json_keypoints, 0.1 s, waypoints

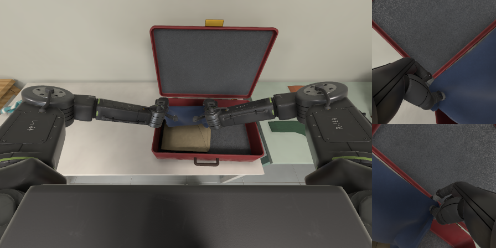R 542 -107 948, 31 -1 -95, 95 -4 31, 0, tips 16 48 98, 23 56 106, 2 41 103, -11 42 102, -23 44 92. L 550 105 948, 31 -1 -95, -95 4 -31, 2, tips 16 -25 104, 18 -40 105, 4 -39 106, -11 -39 103, -24 -40 92. Base. Head 0 60. Camera 122 0 1522, 50 0 -87, 0 -100 0
{"right": {"points": [504.5, -106.2, 1062.5, 532.3, -107.0, 945.3, 551.3, -107.8, 951.5], "thumb": [15.5, 48.1, 98.2], "index": [22.9, 55.5, 106.3], "middle": [2.4, 41.4, 102.9], "ring": [-10.6, 42.4, 102.5], "little": [-23.2, 44.0, 91.9]}, "left": {"points": [513.1, 106.2, 1062.5, 539.8, 105.4, 945.0, 560.3, 104.6, 951.7], "thumb": [15.6, -25.2, 103.6], "index": [18.0, -40.0, 104.8], "middle": [3.5, -38.8, 105.9], "ring": [-10.6, -38.8, 102.7], "little": [-23.6, -39.6, 92.1]}, "base": [0.0, 0.0, 0.000], "head": [0.002, 1.048]}

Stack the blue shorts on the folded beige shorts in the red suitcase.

{"right": {"points": [496.6, -105.1, 1057.4, 523.6, -105.9, 940.1, 542.6, -106.7, 946.1], "thumb": [18.2, 68.6, 83.0], "index": [16.3, 29.5, 95.5], "middle": [4.0, 35.3, 99.8], "little": [-23.1, 44.0, 91.9]}, "left": {"points": [505.1, 106.9, 1057.8, 531.9, 105.9, 940.4, 550.9, 105.2, 946.4], "thumb": [17.8, -61.5, 83.7], "index": [14.5, -17.1, 91.6], "middle": [4.7, -26.5, 97.9], "ring": [-10.6, -39.1, 102.3], "little": [-23.6, -40.4, 92.1]}, "base": [0.1, -0.7, 0.000], "head": [0.000, 1.048]}
